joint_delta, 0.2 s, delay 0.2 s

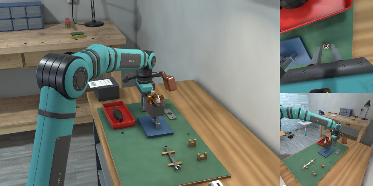R joints -50 18 90 0 72 49, 550 588 42, 0 0 -100, -3 100 0, 32. Camera 218 -686 728, 21 88 -43, 97 -24 -1

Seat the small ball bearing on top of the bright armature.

R500502507500491500500
